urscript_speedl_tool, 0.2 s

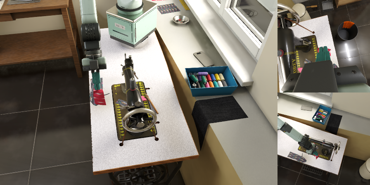R -184 726 751, 7 83 -55, -99 0 -13, 1. Camera 947, -1 71 70, 100 1 0

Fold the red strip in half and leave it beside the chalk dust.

speedl(in_tool([-0.045, 0.003, 0.231, 0.05, -0.04, -0.05]), a=5)
rq_move(255)
